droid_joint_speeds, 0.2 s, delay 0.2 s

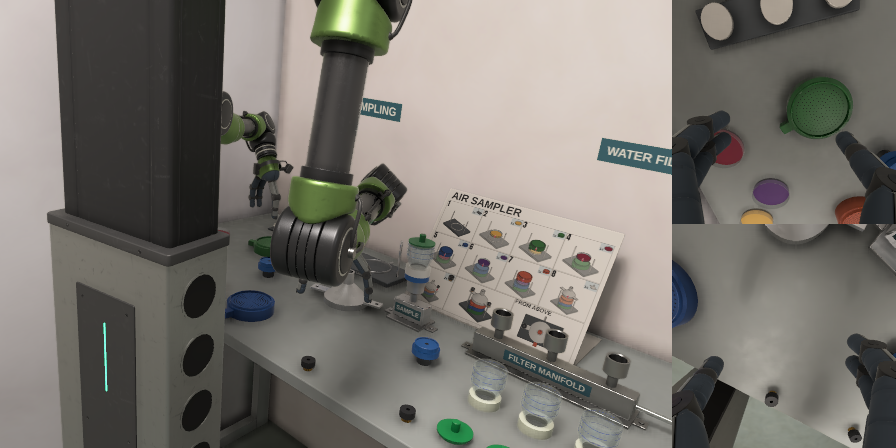R joints -11 -21 120 40 -108 81, 288 -113 104, 0 0 -100, 49 -87 0, 122, tips 0 -70 145, 12 69 147, -12 69 147. L joints 16 39 45 30 -111 52, 627 328 114, -1 0 -100, -43 -90 0, 104, tips 0 61 146, 12 -60 146, -12 -60 146. Torso joints 787. Base. Camera -649 -621 582, 83 46 -30, 51 -86 9

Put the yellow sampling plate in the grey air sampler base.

[0.00, 0.01, -0.01, 0.00, 0.00, 0.00, 0.04, 0.000, 0.000, 0.000, 0.000, 0.000, 0.000, 0.000, 0.000, 0.000, 0.26, -0.41, 0.60, 0.15, 0.10, 0.47, 0.17, 0.000, 0.000, 0.000, 0.000, 0.000, 0.000, 0.000, 0.000, 0.000, 0.000, 0.000, 0.000, 0.00]
